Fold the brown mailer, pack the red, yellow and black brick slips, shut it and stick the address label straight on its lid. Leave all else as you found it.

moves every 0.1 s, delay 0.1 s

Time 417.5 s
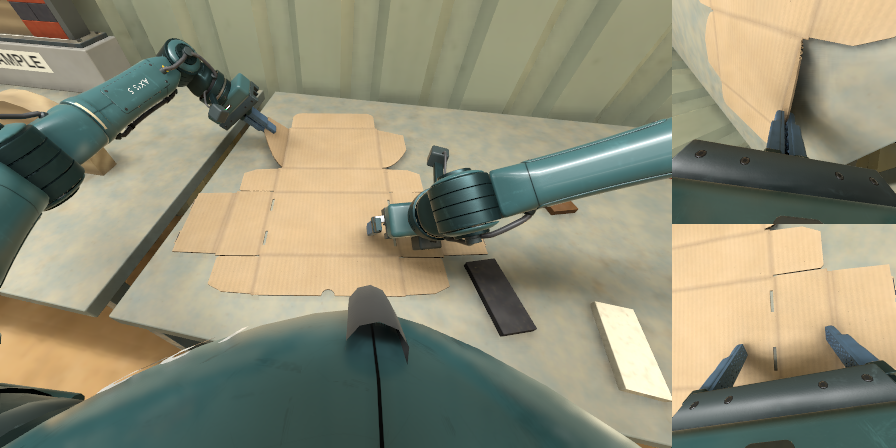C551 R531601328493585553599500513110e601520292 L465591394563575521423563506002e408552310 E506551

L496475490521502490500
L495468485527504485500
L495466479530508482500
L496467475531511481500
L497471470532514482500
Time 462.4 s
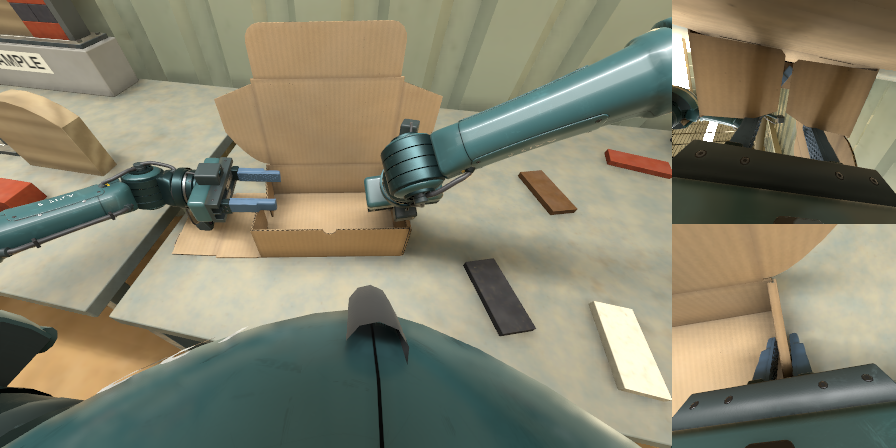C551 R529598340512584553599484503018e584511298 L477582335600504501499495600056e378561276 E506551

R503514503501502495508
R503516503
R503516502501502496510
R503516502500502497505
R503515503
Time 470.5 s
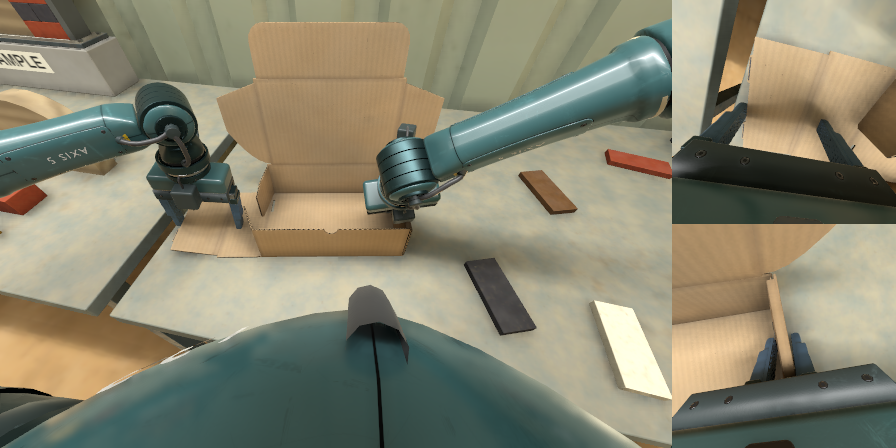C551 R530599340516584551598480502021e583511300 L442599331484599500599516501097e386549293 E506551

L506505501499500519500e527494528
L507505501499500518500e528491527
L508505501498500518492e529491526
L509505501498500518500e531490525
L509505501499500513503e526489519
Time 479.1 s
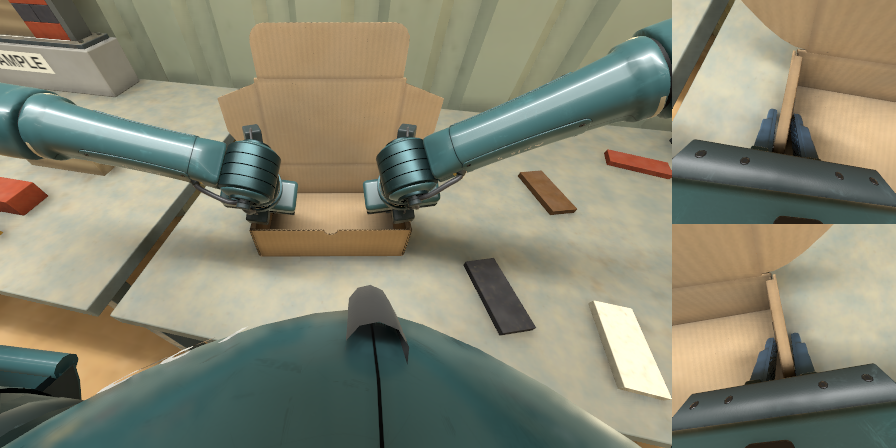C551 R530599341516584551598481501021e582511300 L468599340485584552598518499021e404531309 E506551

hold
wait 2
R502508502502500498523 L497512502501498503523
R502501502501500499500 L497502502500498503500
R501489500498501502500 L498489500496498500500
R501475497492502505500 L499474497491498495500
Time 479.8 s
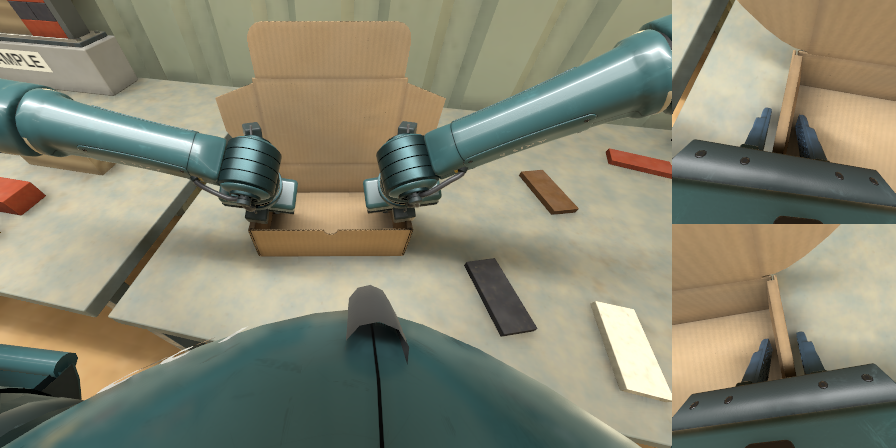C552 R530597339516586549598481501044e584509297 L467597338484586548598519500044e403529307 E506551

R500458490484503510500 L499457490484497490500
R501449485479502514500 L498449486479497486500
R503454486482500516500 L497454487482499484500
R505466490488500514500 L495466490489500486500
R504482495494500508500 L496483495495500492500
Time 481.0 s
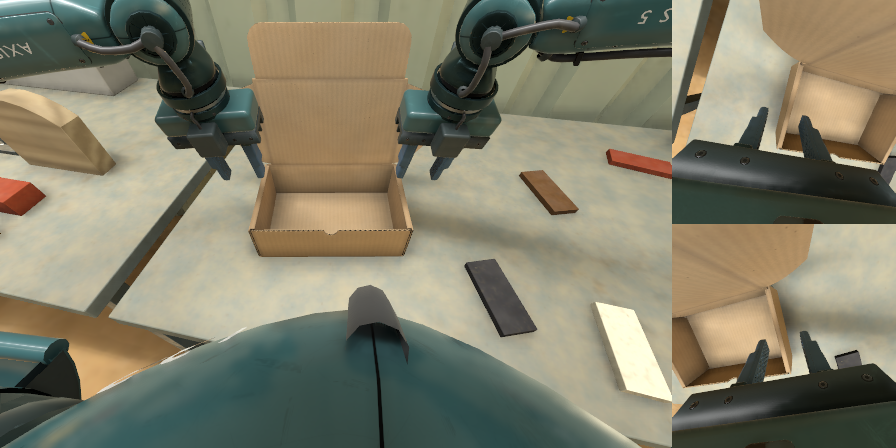C552 R532573333493598519600507501044e601505286 L465572332507598519600493501044e390523296 E506551

hold
hold
hold
B499499502
B496496509
B493492519
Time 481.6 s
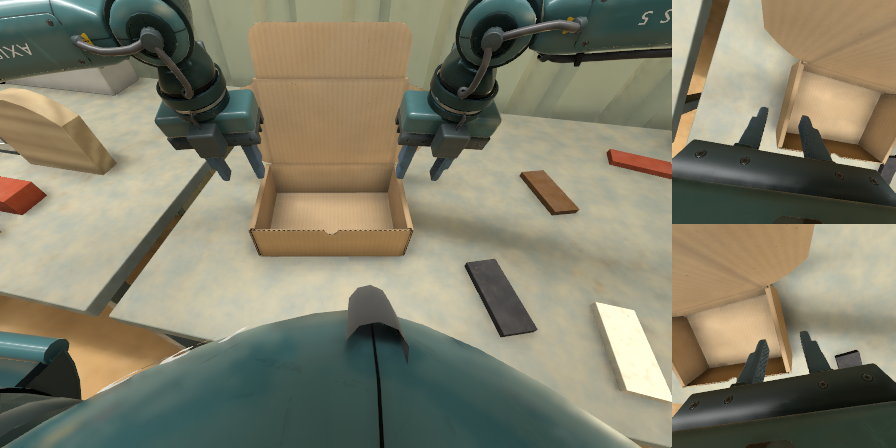C552 R533573333493598519600507501044e601505286 L465572332507598519600493501044e390523296 E506551

R500500499 L500500499 B490487529
B487483538
B485479547
B482476554
B480472561
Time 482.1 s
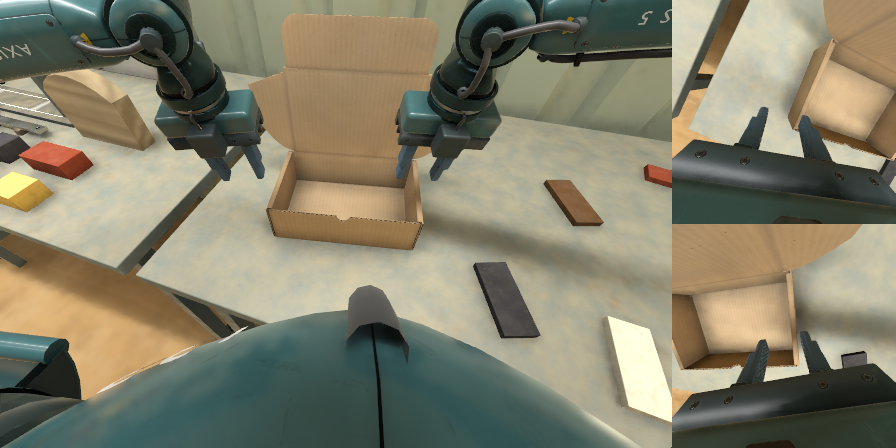C552 R532573333493598519600507500044e601505286 L465572332507598519600493501044e390523296 E506551

B479470566
B477468571
B476466575
B475465578
B475465578
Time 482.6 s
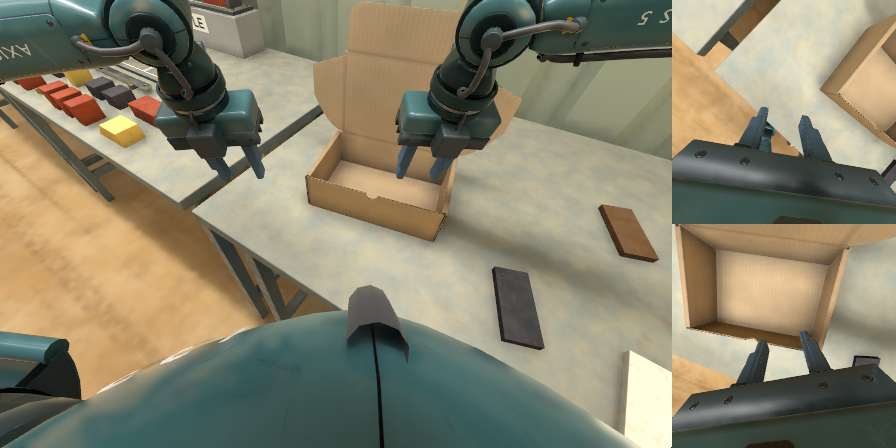C552 R532573333493598519600507501044e601505286 L465572332507598519600493501044e390523296 E506551

B476465577
B476466576
B477467573
B478469569
B480472563
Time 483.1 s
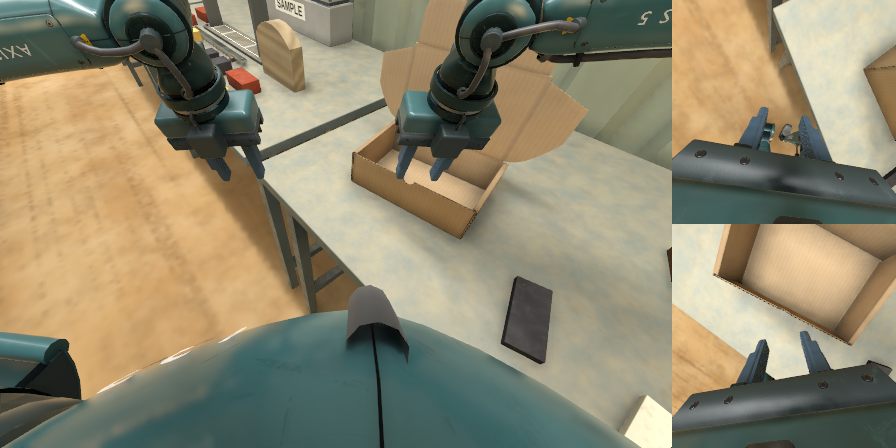C552 R532573333493598519600507501044e601505286 L465572332507598519600493501044e390523296 E506551

B482475557
B483478550
B486481542
B489485533
B492490524
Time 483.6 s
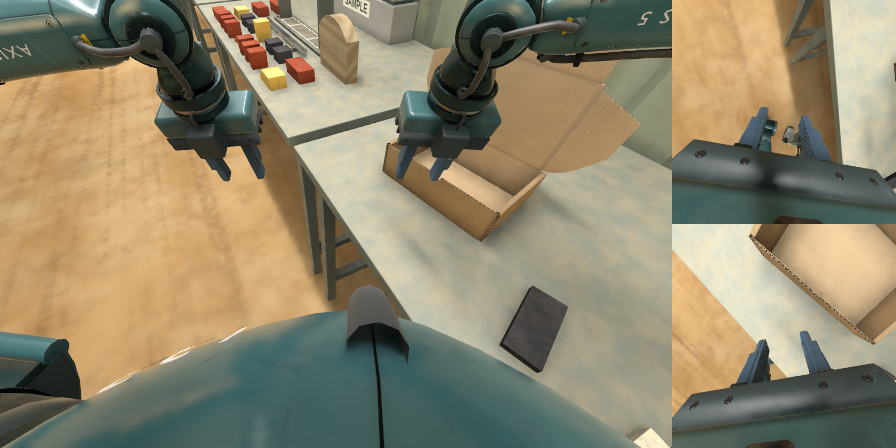C552 R532573333493598519600507501044e601505286 L465572332507598519600493500044e390523296 E506551

B495495513
hold
hold
R512493500500503501532 B500500500
R526485499501507502500
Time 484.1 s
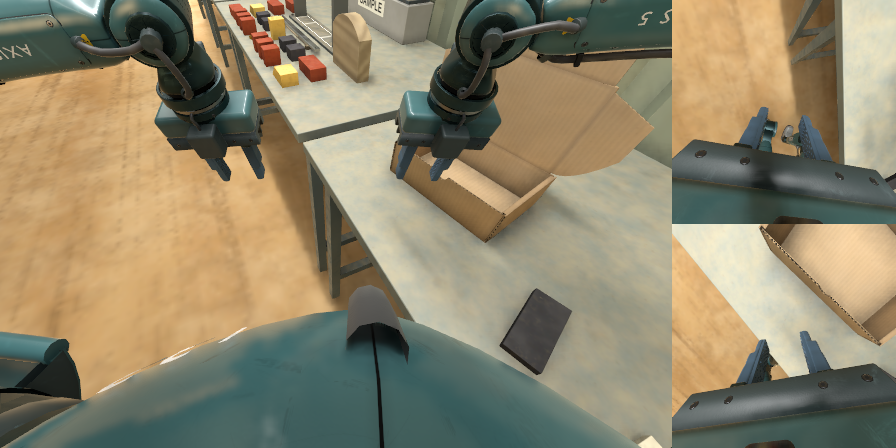C552 R535572333493598519600507499045e603505284 L465573332507598519600493501044e390523296 E506551

R539478499501510503500
R547474499501512503500
R551473498501513503500e531502464
R553475497501514504500e528504463
R554477497501514504500e525508464
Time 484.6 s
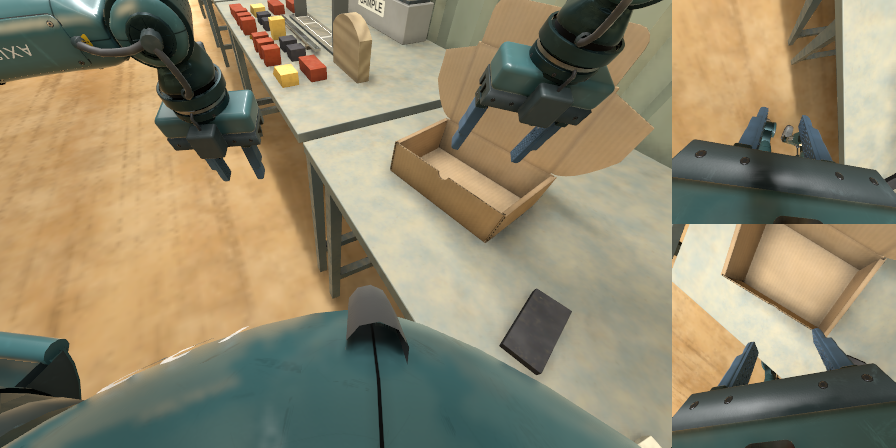C552 R560558332491597524596514476076e619507266 L465573332507598519600493501044e390524296 E506551

R555478496501515504500e522511466
R555480495501516504500e520513467
R555482494501516505500e516514471
R556485494501516505500e514516472
R556487493500517505500e512517475
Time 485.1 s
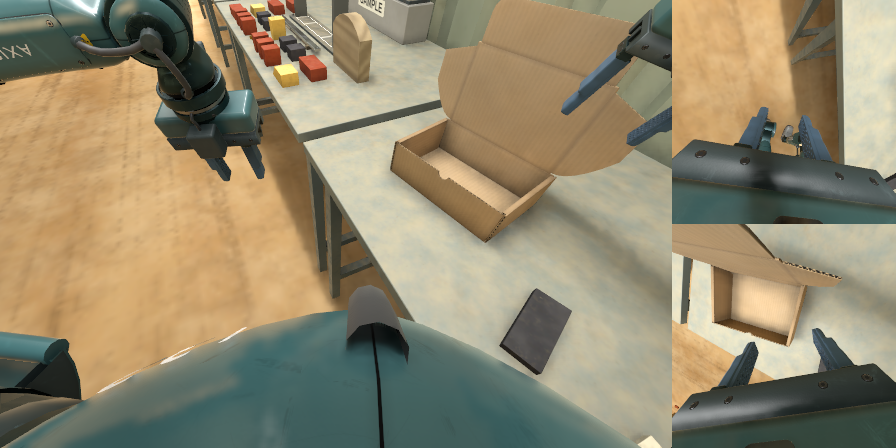C552 R591547329490595529583524449076e630514248 L465572332507598519600493501044e390523296 E506551

R557490491500518506500e510517477
R557493490500518506500e508515478
R557497488500518506500e506514481
R556500486499519506500
R557504485498520507500
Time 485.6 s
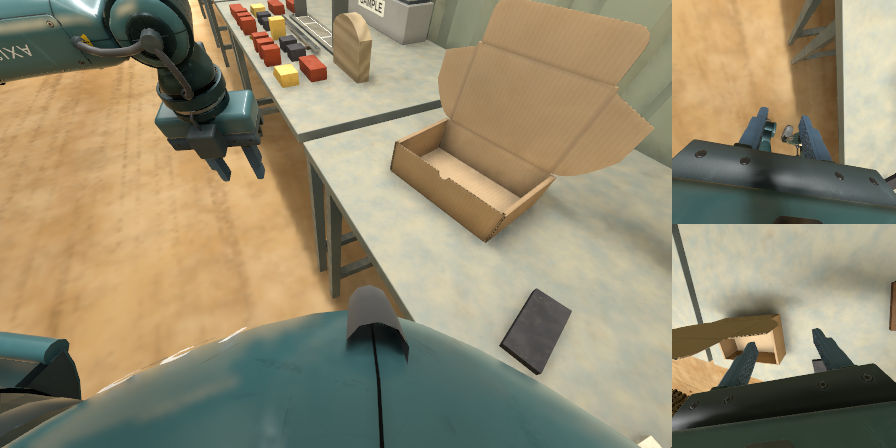C552 R623544322489594532556533424076e634524236 L465572332507598519600493501044e390523296 E506551

R556507484498521507500
R554511482497521507500
R553514480497521507500
R551519478496522506500
R549522476494522506500
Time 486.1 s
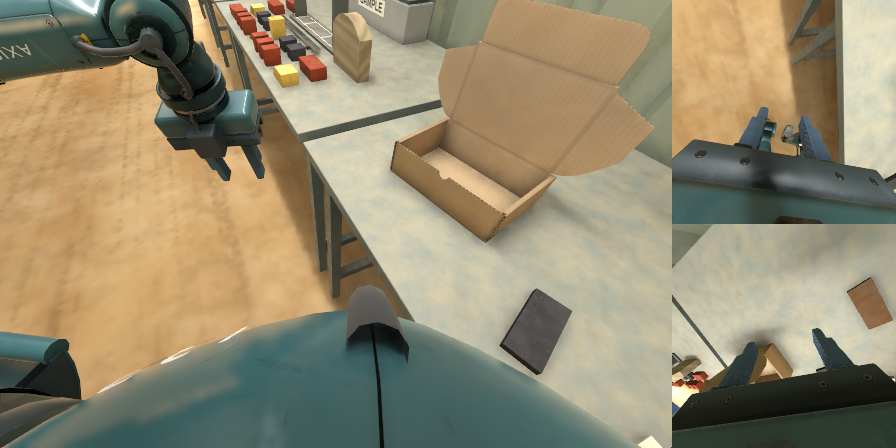C552 R653551312488594532516534407076e635531230 L465572332507598519600493501044e390523296 E506551

R547525474493523506500
R545528473493523505500
R543530471492524505500
R540532469490524504500
R537533467488524503500
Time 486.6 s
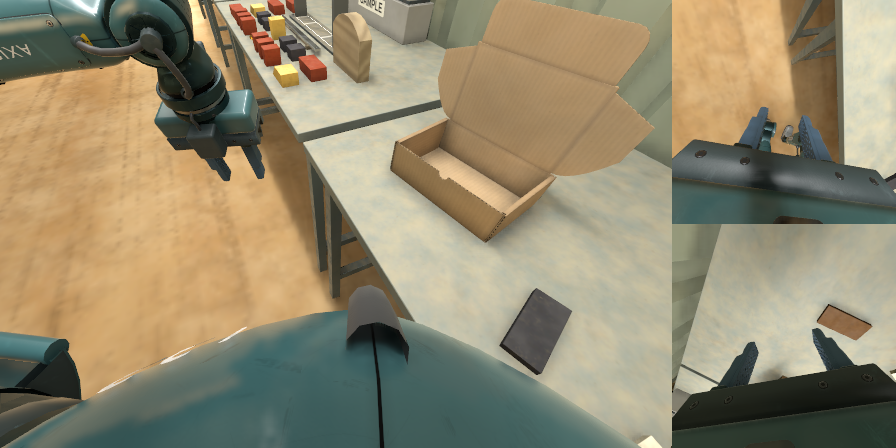C552 R678567296490597522470518406076e636534229 L465572332507598519600493501044e390523296 E506551

R535534464487525502500
R533534461485527500500
R530532458483528498500
R528528453481530495500
R525523449478532492500
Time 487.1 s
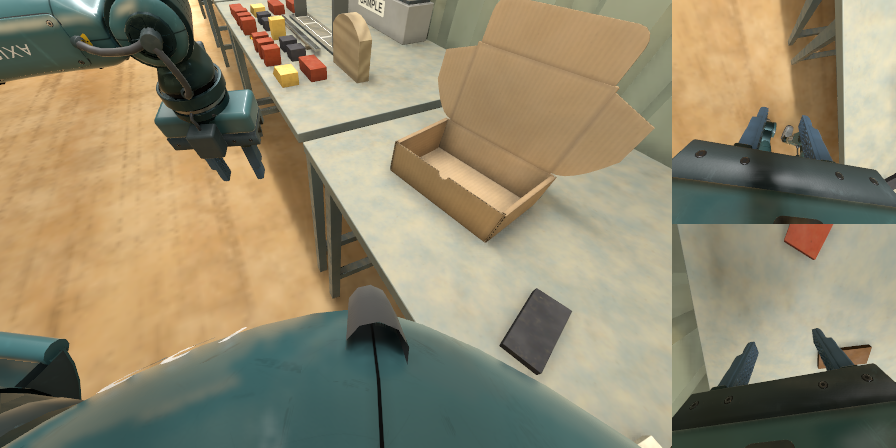C552 R696585272496600496425495434076e635534233 L465572332507598519600493501044e390523296 E506551

R520511447476532488500
R515498449476530486500
R509489458480525486500
R504484470485518488500
R501489485492509494500
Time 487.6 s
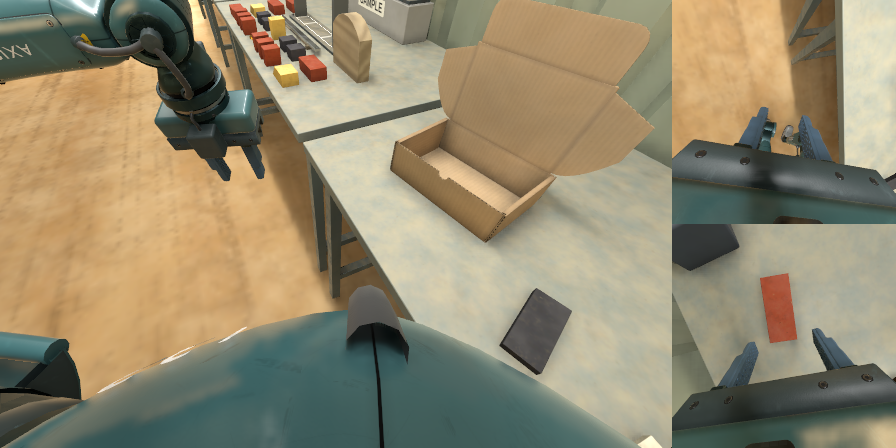C552 R703583248507590458402499482076e636535230 L465572332507598519600493501044e390523296 E506551

R500496496
hold
hold
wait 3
R500499501
hold
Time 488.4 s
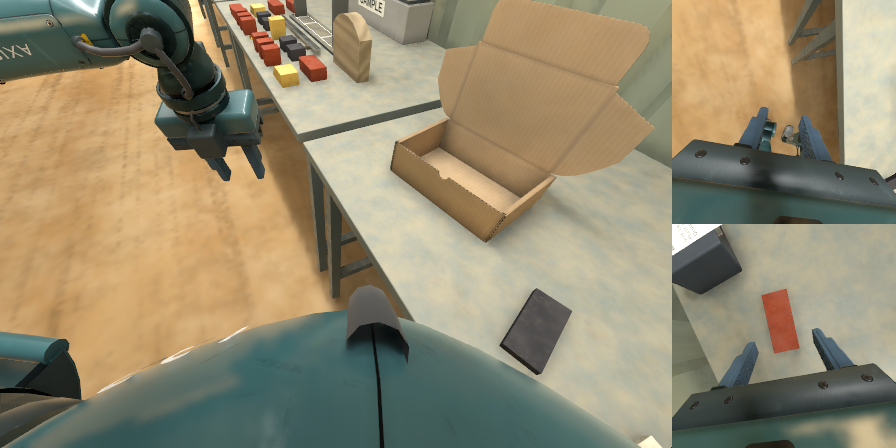C552 R703582247507589456401500484076e636535231 L465572332507598519600493501044e390523296 E506551

R500500500
hold
R500502499
R502509498
R504518496
R506527493500499500500
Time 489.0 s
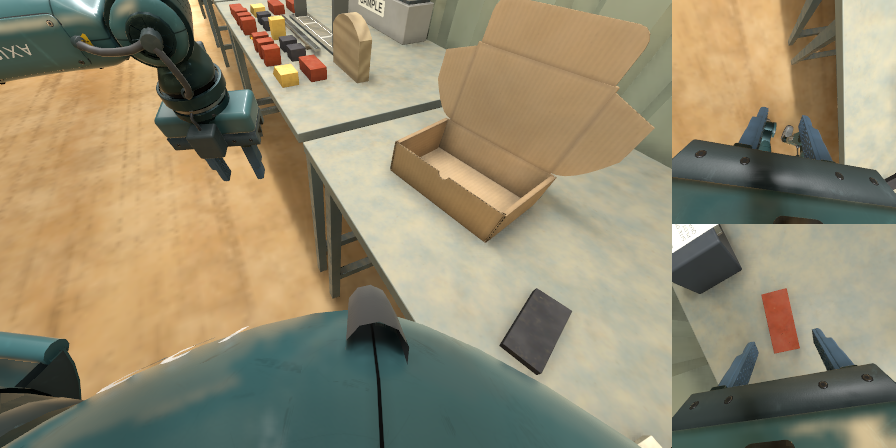C552 R704585246507589455401500484076e636536231 L465572332507598519600493501044e390523296 E506551

R507532492
R505528492500499499500
R502521494500500499486
R501515497
R501510500500500500471
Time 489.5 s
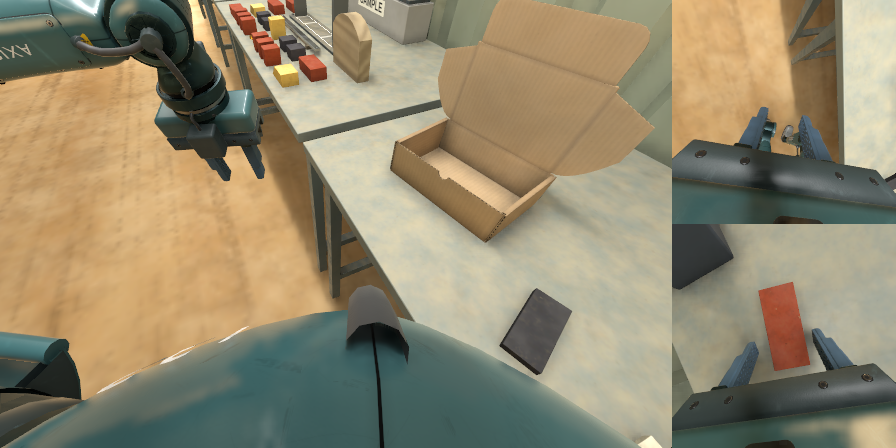C552 R706600242508589455402500483067e636538233 L465572332507598519600493501044e390523296 E506551

hold
hold
hold
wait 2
R500499500
R500495500
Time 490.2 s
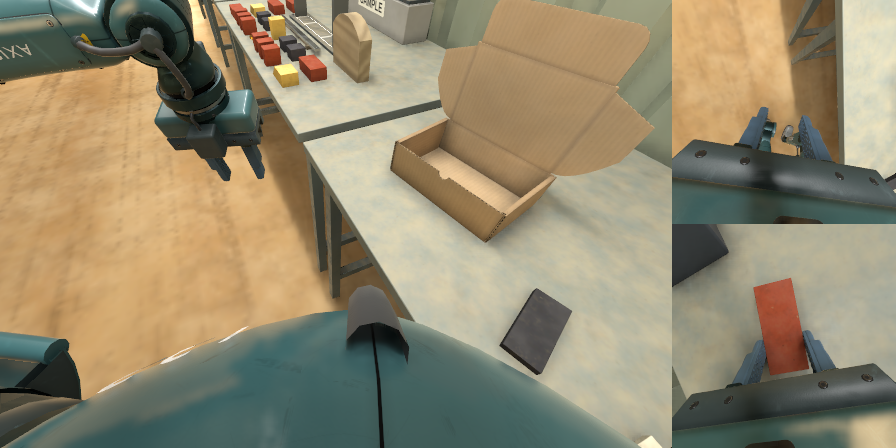C552 R706601242508589455402500483051e635538234 L465572332507598519600493501044e390523296 E506551

R499487500
R499474503
R499467506500500500500
R499477504
R499492501
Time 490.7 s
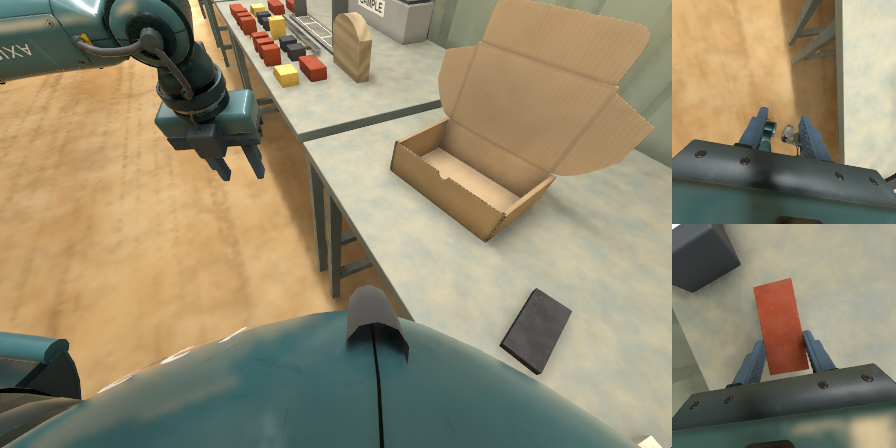C552 R706589244508589456402501483051e636536232 L465572332507598519600493501044e390523296 E506551

hold
hold
R495502514501490505500
R490505531502480510500
R480505544503471513500
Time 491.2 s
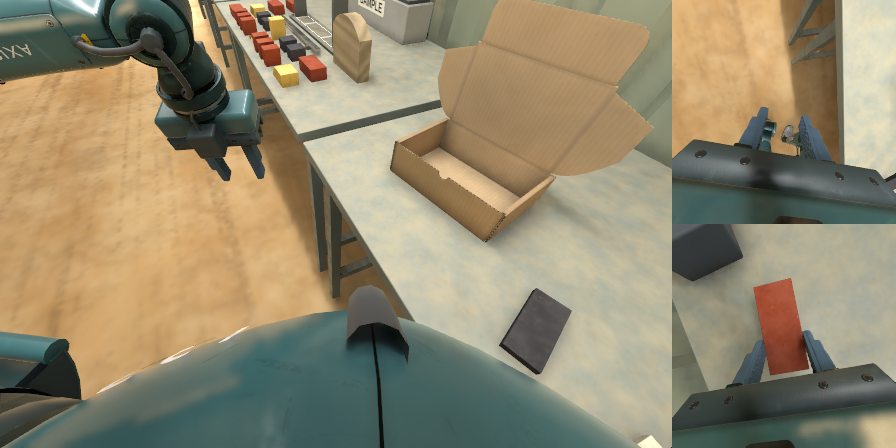C552 R704590251508590458406493468051e635536234 L465572332507598519600493501044e390523296 E506551

R470502550504465516500
R461498548505464517500
R454496545505466516500
R450493539505469514500
R447490535505471513500
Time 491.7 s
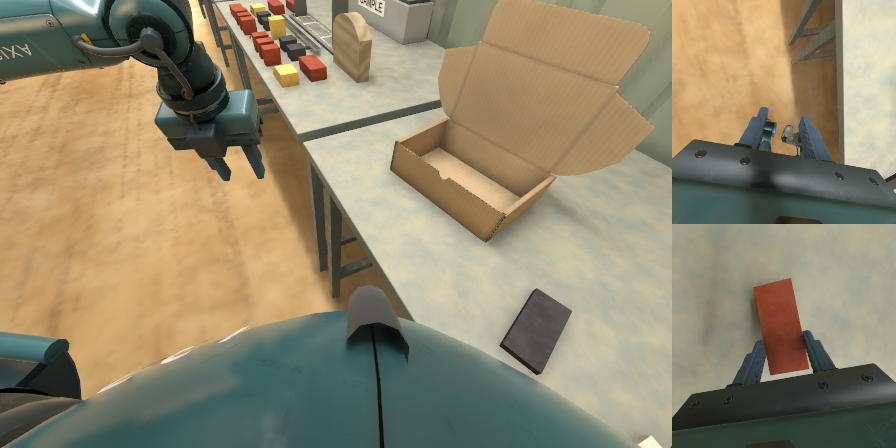C552 R681590276505595470450476417051e636536230 L465572332507598519600493501044e390523296 E506551

R446488531505474511500
R444487528505476510500
R443486526505478509500
R443485524505479507500
R443485523505481506500
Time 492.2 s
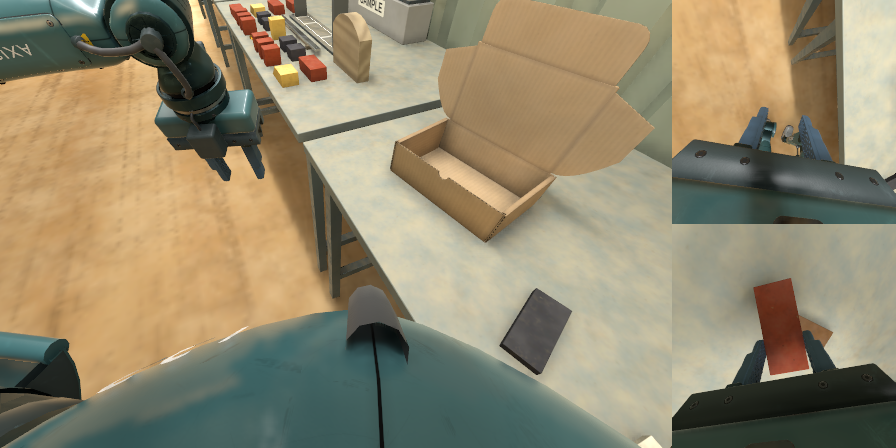C552 R650583291501598480497480402051e636536229 L465572332507598519600493501044e390523296 E506551

R443485522505483505500
R442485521506483504500
R442484521506484503500
R442484521506486502500e498487518
R442485521506487501500e497484522
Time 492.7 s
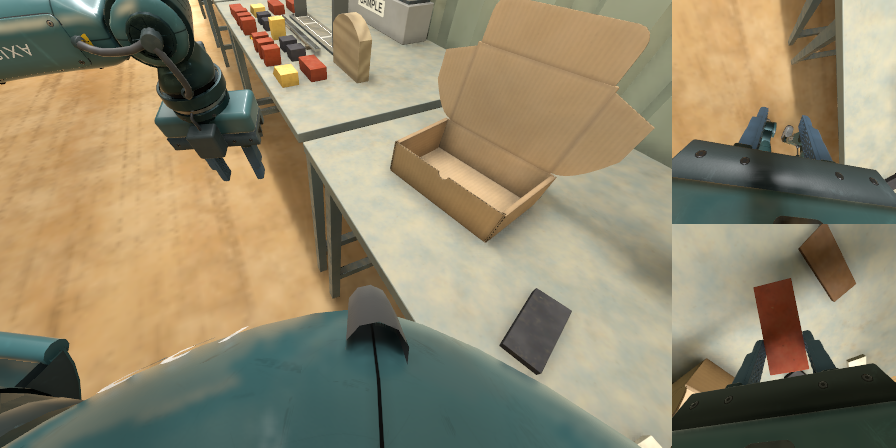C552 R618575303499600490529491405051e635533236 L465573332507598519600493501044e390524296 E506551

R443485521506488500500e495482526
R443486522506488499500
R443486524507489498500
R444488525507490496500
R446489528508491494500
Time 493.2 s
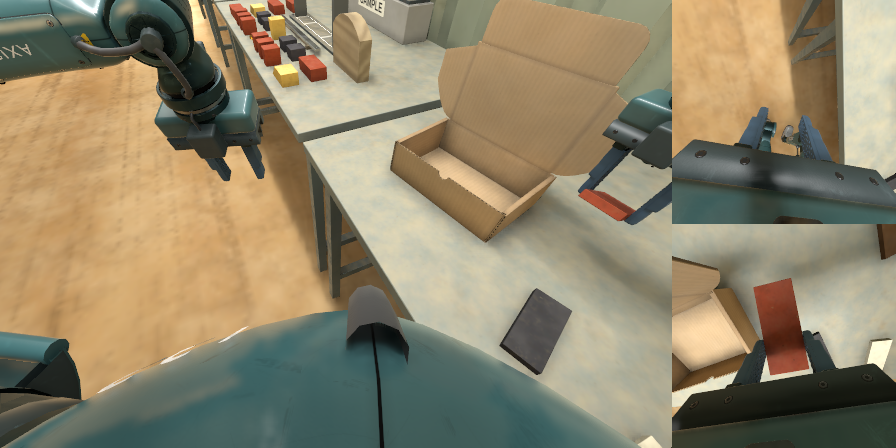C552 R587568316505600502550500413051e630522255 L465572332507598519600493501044e390523296 E506551

R448491532508492493500
R451496538508494491500e467478548
R458501543509495489500e460479547
R470507550509497487500
R484515555509499487500
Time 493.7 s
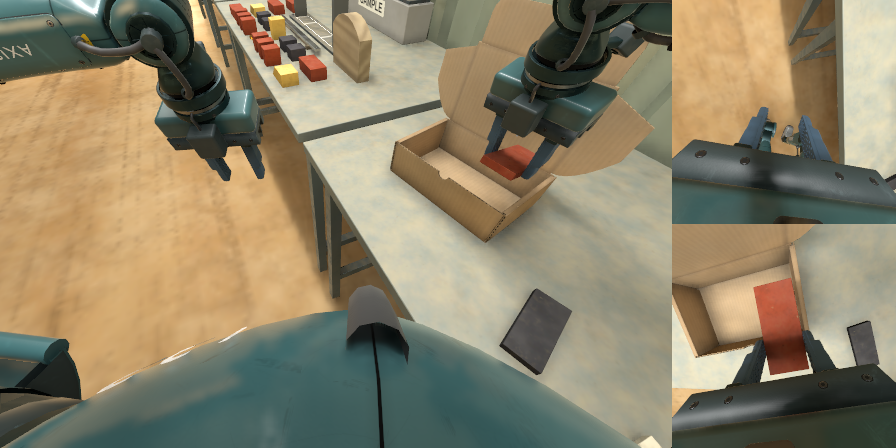C552 R563567338523596518560501420051e610512281 L465572332507598519600493501044e390523296 E506551

R499524554508501488500
R509532546507502489500
R509545528
R505554510502501498500
R503549501
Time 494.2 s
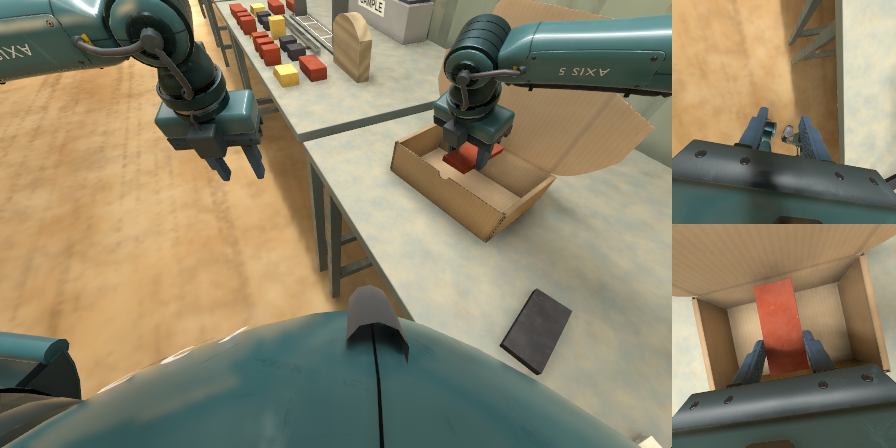C552 R563588356537589526559499419051e598521294 L465572332507598519600493501044e390523296 E506551

R502537500
R501523500
R501512500
R501505500
R500502500501500500515
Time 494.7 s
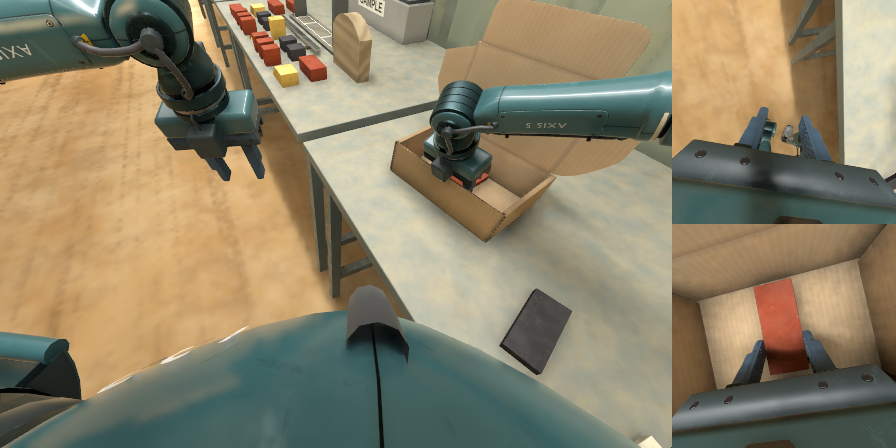C552 R564600357537589526559500419051e598527295 L465572332507598519600493501044e390523296 E506551

R500502500
hold
hold
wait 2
R501487499e500489498
R501471499
